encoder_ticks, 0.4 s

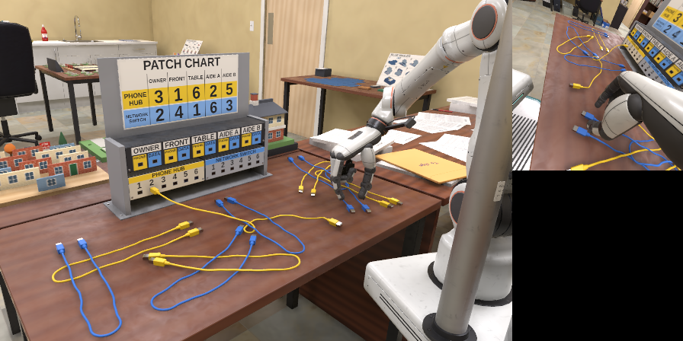R joints 5 4 123 17 82 -128, 417 102 51, -20 2 -98, 12 99 -1, 22, tips 21 36 177, 21 97 178, 9 61 105, -14 57 94, -30 56 85. Torso joints 330. Base. Camera -505 655 508, 90 -26 -36, -27 -96 2
2107,2095,3448,2239,2977,589,22,21,36,177,21,97,178,9,61,105,-14,57,94,-30,56,85,330,0,0,2048

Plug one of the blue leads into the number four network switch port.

2105,2095,3452,2242,2967,585,22,21,38,177,21,96,178,9,62,106,-14,57,94,-30,55,85,330,0,0,2048
